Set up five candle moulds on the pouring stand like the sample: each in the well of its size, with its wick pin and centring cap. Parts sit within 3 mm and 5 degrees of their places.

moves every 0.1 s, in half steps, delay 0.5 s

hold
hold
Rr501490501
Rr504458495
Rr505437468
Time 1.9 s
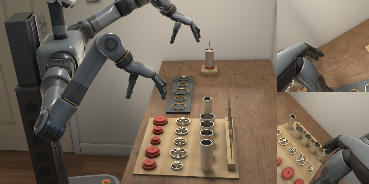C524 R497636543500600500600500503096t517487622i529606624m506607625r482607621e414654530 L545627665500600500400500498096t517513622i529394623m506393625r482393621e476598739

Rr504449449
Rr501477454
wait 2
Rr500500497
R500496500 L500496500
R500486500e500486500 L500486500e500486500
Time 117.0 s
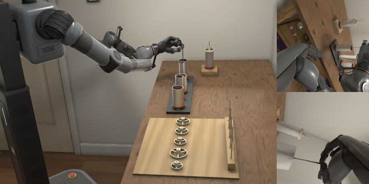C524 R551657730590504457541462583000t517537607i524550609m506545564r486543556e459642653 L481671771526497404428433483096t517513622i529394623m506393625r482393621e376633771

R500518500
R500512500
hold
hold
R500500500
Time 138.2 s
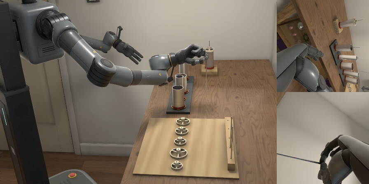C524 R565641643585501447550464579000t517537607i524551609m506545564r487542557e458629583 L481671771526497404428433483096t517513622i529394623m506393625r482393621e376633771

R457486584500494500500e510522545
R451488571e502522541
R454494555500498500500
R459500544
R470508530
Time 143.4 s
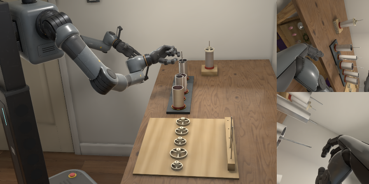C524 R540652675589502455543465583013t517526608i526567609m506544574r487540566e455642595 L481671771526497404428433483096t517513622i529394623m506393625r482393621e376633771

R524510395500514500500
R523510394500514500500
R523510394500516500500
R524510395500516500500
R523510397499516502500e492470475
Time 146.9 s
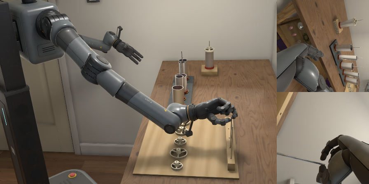C524 R573667544561501420575467557002t517532608i525557609m506544575r487540566e453622573 L481671771526497404428433483096t517513622i529394623m506393625r482393621e376633771

Rt500505500
Rt500500499i500497498
Rt501502498i500495496m500500498r500500498
Rt501503497i500493495m500500497r500500497
R501496498m500500497
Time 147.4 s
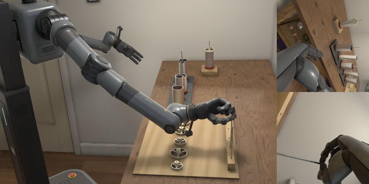C524 R573667544561502420575467557000t517537608i524551610m506544575r487540566e453622573 L481671771526497404428433483096t517513622i529394623m506393625r482393621e376633771

R500480497t501505498m500500497r500500497
R499458502m500500497r500500497
R493440520m500500497
R488432542m500500497r500500497
R481442567500498500500
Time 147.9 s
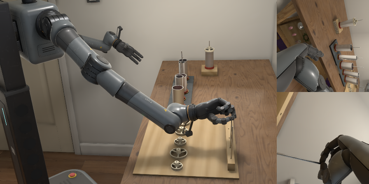C524 R573667544561502420575467557000t517537607i524550609m506544572r487540564e453622573 L481671771526497404428433483096t517513622i529394623m506393625r482393621e376633771

R476456589500494500500t501503499i500496498m500500497r500501498e484462476
R472468599500492500500e490468484
R472472599500490497500
R471474598500486497500
R469476599501486498500i500496497m500500501r500500501
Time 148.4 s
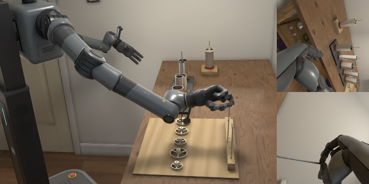C524 R571652552561502421575467557000t517538607i524550609m506544568r487540560e448611565 L481671771526497404428433483096t517513622i529394623m506393625r482393621e376633770

R471476601501486498500
R472478599500484497500e503492500
R473478602500482497500e506494502
R473478602501482498500e509498505
R472480599501484498500
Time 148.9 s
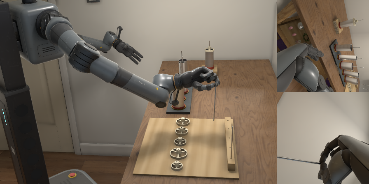C524 R563645580569502428568466565000t517537607i524550609m506544566r487541559e445605561 L481671771526497404428433483096t517513622i529394623m506393625r482393621e376633771

R471480598501484498500
R469478599501484498500
R471478601500484500500
R472480599500484500500e519522518
R472480599501486498500e522524521
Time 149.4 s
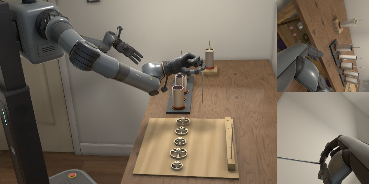C524 R555639608580502439557465574000t517537607i524550609m506544567r487541560e447605562 L481671771526497404428433483096t517513622i529394623m506393625r482393621e376633771

R471480601501488498500
R473480602500488500500
R475482593500492500500
R477486585500494500500
R480490571
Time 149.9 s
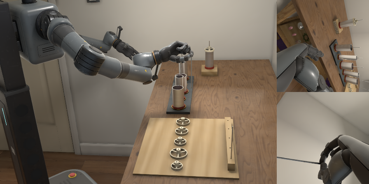C524 R548633635587501451546463581000t517537607i524550609m506544567r487541560e451611567 L481671771526497404428433483096t517513622i529394623m506393625r482393621e376633771

R484494560e519532539
R489500545e516524534
R492506532e508520525
R494506516e503510513
hold
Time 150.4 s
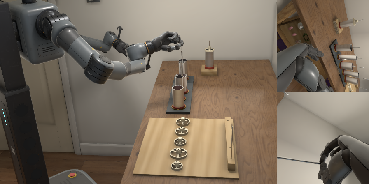C524 R541629660590501457541463584000t517537607i524550609m506544567r487541560e457625578 L481671771526497404428433483096t517513622i529394623m506393625r482393621e376633771

hold
hold
R500512500508500499500
R501528498514500499500
R501548498510500498500
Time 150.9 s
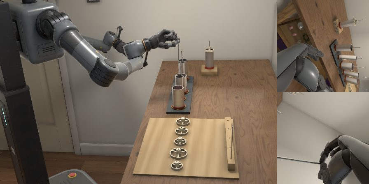C524 R539629667590501457540463584000t517537607i524550609m506544567r487541560e459629583 L481671771526497404428433483096t517513622i529394623m506393625r482393621e376633771

R500560500
R500566500
R500566500
R500566500e497514510
R498564499
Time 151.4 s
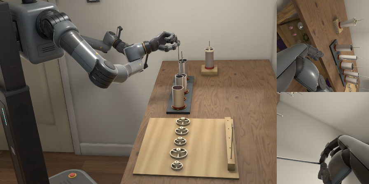C524 R539635667590503457540458581000t517537607i524550609m506544567r487541560e457632584 L481671771526497404428433483096t517513622i529394623m506393625r482393621e376633771

R500546500
R500526500
R500510500
hold
hold
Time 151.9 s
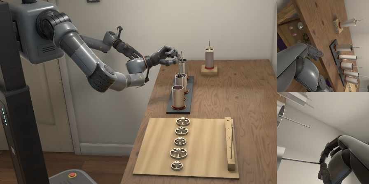C524 R539653667590503457540457581000t517537607i524550609m506544567r487541560e456637588 L481671771526497404428433483096t517513622i529394623m506393625r482393621e376633771

R500504500
R500508500499500502500
R500514500
R500518500
R499520502
R500520500
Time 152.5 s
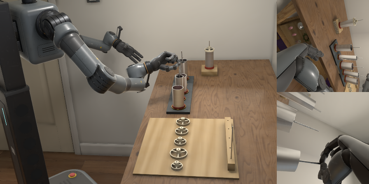C524 R539657667590503457540457581000t517537607i524550609m506544567r487541560e455638589 L481671771526497404428433483096t517513622i529394623m506393625r482393621e376633771

R498518499
R498512499
R500506500
hold
hold
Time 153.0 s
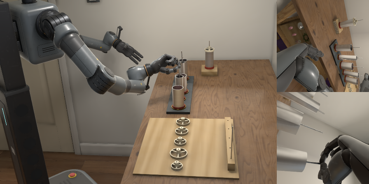C524 R539662667590503457540458581000t517537607i524550609m506544567r487541560e455640590 L481671771526497404428433483096t517513622i529394623m506393625r482393621e376633771

hold
Rt501501499i500497498
R500498500t501500500i500499500
Rt500499500i500501500
R500496500t500498500i500502500
Rt500497500i500503500
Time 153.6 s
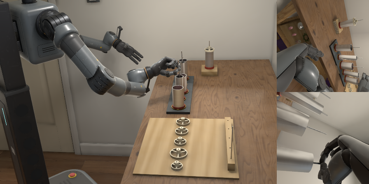C524 R539664667590503457540458581000t517537607i524550609m506544567r487541560e454640591 L481671771526497404428433483096t517513622i529394623m506393625r482393621e376633771

R496498502t500495500i501507500m500500502r500500501
R482494506t500491500i501512500m500500505r500499504
R471488507t500489500i501513500m500500506r500499505
R476474485t500493500m500500505r500499505
R491464454t500498501m500500503
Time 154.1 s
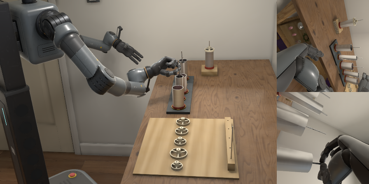C524 R539663667590503457540458581000t517535607i524552609m506544567r487541560e454640590 L481671771526497404428433483096t517513622i529394623m506393625r482393621e376633771

R507476423500504500500m500500502r500500502
R520494404500508500500t500501500e491452445
R525502398498510499500e493452452
R525504398497512500500
R525504398499514502500
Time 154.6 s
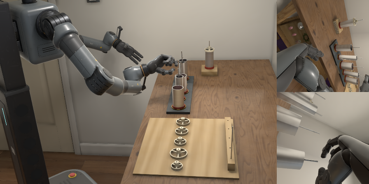C524 R535658664590504457540458581014t517525607i526566609m506544574r487540565e452637585 L481672771526497404428433483096t517513622i529394623m506393625r482393621e376633771

R525502398499516502500
R525504398497518500500
R523504400497518500500
R525504398496518502500e494466479
R523502400497518503500e497464482
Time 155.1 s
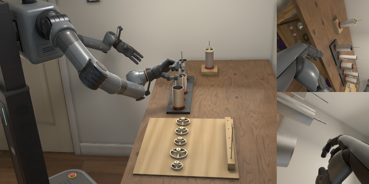C524 R541658637586504449548459578013t517526608i526567609m506544575r487540566e449625572 L481671771526497404428433483096t517513622i529394623m506393625r482393621e376633771

R525502398499518502500
R525504398497518500500
R525504401496518502500
R525504401497518503500
R523504400499518502500
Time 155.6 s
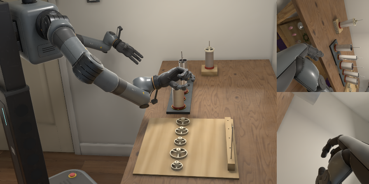C524 R547659608577504436560462570013t517526608i526567609m506544575r487540566e447616566 L481671771526497404428433483096t517513622i529394623m506393625r482393621e376633771

R525504398497516500500
R525504398496514502500e506488499
R525502398499514502500
R523502400499514502500
R522504401499512502500
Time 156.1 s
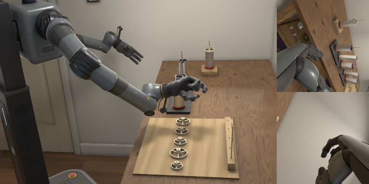C524 R554660580565503424572464560013t517526608i526567609m506544575r487540566e445612563 L481671771526497404428433483096t517513622i529394623m506393625r482393621e376633771

R521504406499508502500
R520504413
R517504426
R511506439
R509514458
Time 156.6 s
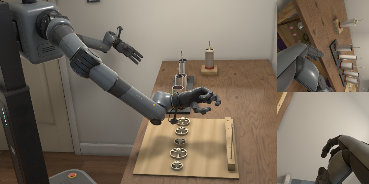C524 R560661552555502416579466551013t517526608i526567609m506544575r487540566e446612564 L481671771526497404428433483096t517513622i529394623m506393625r482393621e376633771

R506520474
R502512488
R500504497
hold
hold
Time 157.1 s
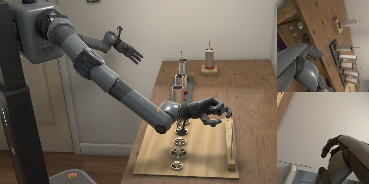C524 R564663533553502415580467550013t517526608i526567609m506544575r487540566e449615566 L481671771526497404428433483096t517513622i529394623m506393625r482393621e376633771

R509506492t500505500i499495500
R520512483
R522510479i499495500
R518508481i499494500
R511502486t500501500i499494500
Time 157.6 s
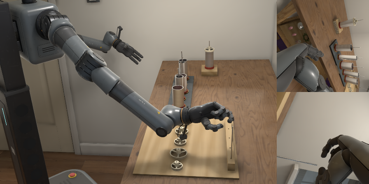C524 R565665532553502415580467550013t517526608i526567609m506544575r487540566e450616568 L481671771526497404428433483096t517513622i529394623m506393625r482393621e376633771

R505500491t500502500i499494500
Rt500502500i499494499
R501500498t500504500i499494499
Rt500504500
Rt500505500i500498500
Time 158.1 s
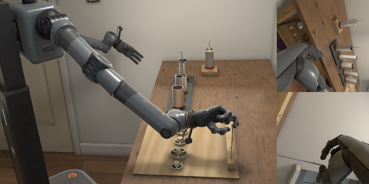C524 R570667527553502415580467550003t517531608i525558610m506544575r487540566e455621574 L481671771526497404428433483096t517513622i529394623m506393625r482393621e376633771

Rt500505500
Rt500505500
Rt501501499i500498499
Rt501502498i500495497m500500498r500500498
Rt501503497i499493495m500500497r500500497
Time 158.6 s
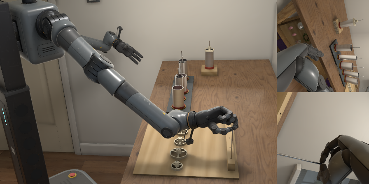C524 R570667526553502415580467550000t517536608i524551609m506544575r487540566e455622575 L481671771526497404428433483096t517513622i529394623m506393625r482393621e376633771

Ri500494496m500500497
R498496499m500500497r500500497
R498478499t501503499i500496497m500500497r500500497
R499458502m500500497
R494442516
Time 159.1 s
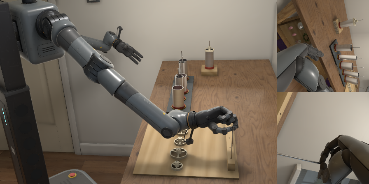C524 R570667526553502415580467550000t517537607i524550609m506544573r487540565e455622575 L481671771526497404428433483096t517513622i529394623m506393625r482393621e376633771

R489436538m500500498r500501499
R482444566500498500500
R474458588500492500500
R470470595500488497500e490444481
R471476598500488497500e493450489
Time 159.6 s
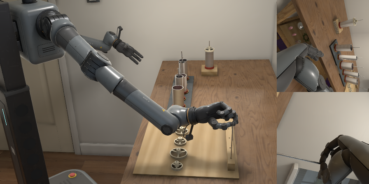C524 R569659527553502415580467550000t517537607i524550609m506544568r487540561e452615569 L481671771526497404428433483096t517513622i529394623m506393625r482393621e376633771

R471480598501486498500
R469480597501484498500
R469480597500482497500
R471480598500480497500
R471482598501480498500e505470504
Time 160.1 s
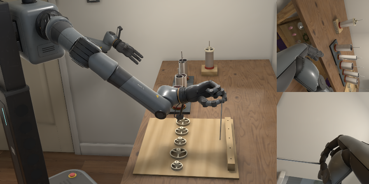C524 R563648550559502420576467555000t517537607i524550609m506544567r487541560e447598561 L481671771526497404428433483096t517513622i529394623m506393625r482393621e376633771

R469482597501480498500e508474506
R471482598501480498500e508480506
R471482598500480497500e511484506
R470484595500480497500
R470482595501482498500
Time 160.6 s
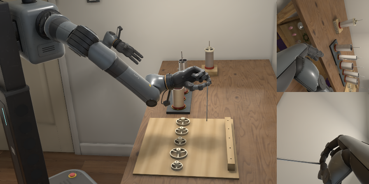C524 R555643577572503431566465567000t517537607i524550609m506544567r487541560e447589561 L481671771526497404428433483096t517513622i529394623m506393625r482393621e376633771

R470484595503482500500
R471482598501484498500
R471486598501486498500
R472486596501486498500
R474488588500490500500e509546508
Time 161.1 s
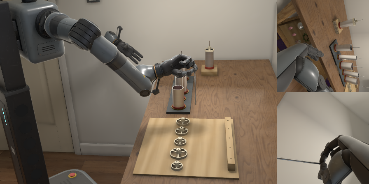C524 R547639605583502445552464578000t517537607i524550609m506544567r487541560e449586562 L481671771526497404428433483096t517513622i529394623m506393625r482393621e377632770

R476490579500494500500e514550514
R481494570
R483496558
R487502544t501502500i500495497
R490506531
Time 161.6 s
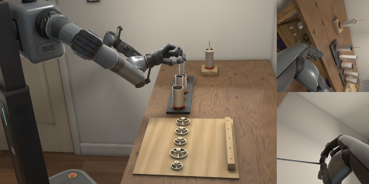C524 R539635631590502456542463583000t517537607i524550609m506544567r487541560e450597563 L481671771526497404428433483096t517513622i529394623m506393625r482393621e376633770

R496506515
R499502504
hold
hold
R500512497509500505500
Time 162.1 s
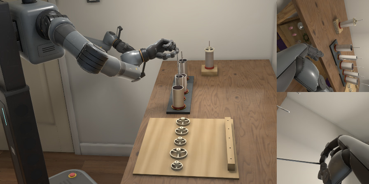C524 R535634645590502457541462583000t517537607i524550609m506544567r487541560e452611567 L481671771526497404428433483096t517513622i529394623m506393625r482393621e376633771

R501528498516500508500
R501550498513500506500
R500568500
R500576500
R500572500e497534516
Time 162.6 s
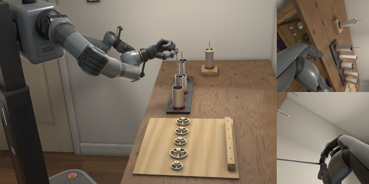C524 R535636646590504457541461582000t517537607i524550609m506544567r487541560e452612568 L481671771526497404428433483096t517513622i529394623m506393625r482393621e376633771

R500552500
R500528500
R498512499
hold
hold
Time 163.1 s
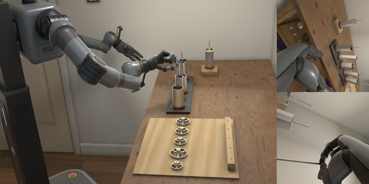C524 R535653646590509457542457580000t517537607i524550609m506544567r487541560e450622571 L481671771526497404428433483096t517513622i529394623m506393625r482393621e376633771

hold
R500502503
R500508503
R500514503
R499518502
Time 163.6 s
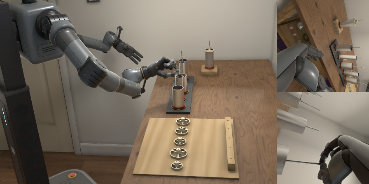C524 R535657646590509457542457580000t517537607i524550609m506544567r487541560e450624572 L481671771526497404428433483096t517513622i529394623m506393625r482393621e376633771

R500520500
R500520500
R500516500
R500512500
hold
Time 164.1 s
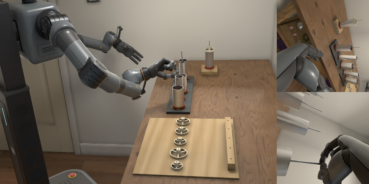C524 R535660646590509457542457580000t517537607i524550609m506544567r487541560e450626573 L481671771526497404428433483096t517513622i529394623m506393625r482393621e376633771

hold
hold
Rt500501500i500497498
R498498499t500501500i500499500
R498496499t500499500i500501500
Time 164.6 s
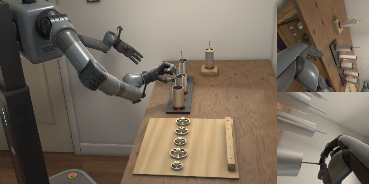C524 R535664646590509457542457580000t517537607i524550609m506544567r487541560e450628574 L481671771526497404428433483096t517513622i529394623m506393625r482393621e376633771

Rt500498500i500502500
R500498500t500497500i500503500
R499498502t500496500i500505500m500500501r500500501
R488494505t500491501i501512500m500500504r500499503
R475488511t500488501i501514500m500500506r500499505
R466478516t500492501m500500505
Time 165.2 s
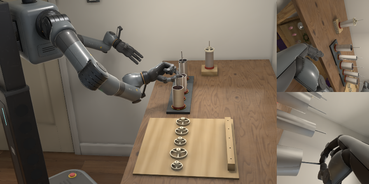C524 R535663646590509457542457580000t517536608i524551609m506544567r487541560e450628574 L481671771526497404428433483096t517513622i529394623m506393625r482393621e376633771

R465470517t500498499m500500503r500500503
R469468516m500500502
R474470512r500500501
R485482506
R496494502
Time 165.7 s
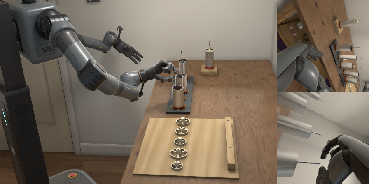C524 R530660648590509457542457580014t517524609i526566609m506544573r487540565e448628573 L481671771526497404428433483096t517513622i529394623m506393625r482393621e376633771

hold
R500500500
hold
Rt500498504i500504505m500500504
Rt500488512i501516513m500505522
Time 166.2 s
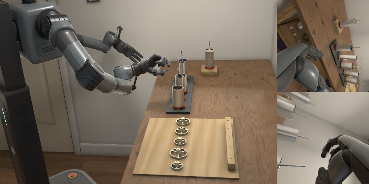C524 R525654651590509457542457580013t517525607i526567609m506544575r487540566e447627572 L481671771526497404428433483096t517513622i529394623m506393625r482393621e376633771

Rt500473515i502530514m500527542
Rt501470511i503530508m500552543
Rt501475503i502521501m500552526
Rm500538508
Rt500494498i500503499m500518500
hold
R501500498t499502500i500498500m500498499
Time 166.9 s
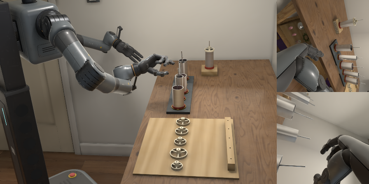C524 R525654651590509457542457580065t517501623i528597625m506568617r487540566e447627572 L481671771526497404428433483096t517513622i529394623m506393625r482393621e376633771

R513502490t500508501i499493501m500491499
R528506479t500511502i499491501m500488500e509484495
R536518473506502505500t500509501i499492501m500495500e508488496
R538530469512506510500t500507500i499494500m500494500e502500501
R532528474518512515500t500501500i500499500m500499500e496510505
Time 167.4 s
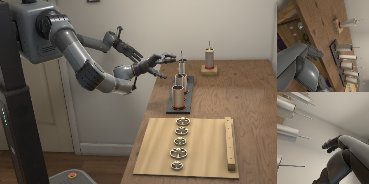C524 R525654651590509457542457580096t517488622i529605624m506606625r487540566e447627572 L481671771526497404428433483096t517513622i529394623m506393625r482393621e376633771

R522520479523514519500t500505500i500497500m500495500r500500499
R517516483525516520500t500501500m500498500r500500501
R513516485526516522500
R513514485527516520500r500500501
R513512485526516519500
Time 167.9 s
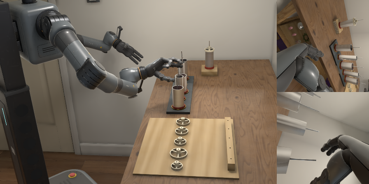C524 R534660644587519454549454574077t517501623i528594625m506594624r487540566e448626572 L481671771526497404428433483096t517513622i529394623m506393625r482393621e376633771

R511512483525516520500
R510512485526514522500e497504500
R507510485526514522500
R508510484525516520500
R508512484525516520500
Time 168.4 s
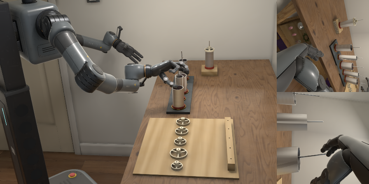C524 R537665639573546450568450553073t517502623i528592625m506592624r487540567e446630573 L481671771526497404428433483096t517513622i529394623m506393625r482393621e376633771

R508512484525516520500
R507512482526516522500
R507512482526516522500e497502500
R505512481525514520500e497500500
R505512481526514519500e497502500
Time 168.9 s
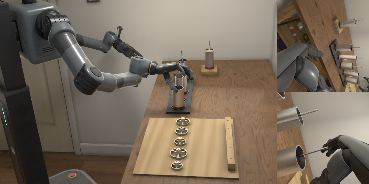C524 R539670635554571455584455531073t517502623i528592625m506592624r487540567e445632574 L481671771526497404428433483096t517513622i529394623m506393625r482393621e376633771

R504514480526516519500
R504514480525516520500
R504516477526516522500
R502518476526516522500
R500520474525516520500
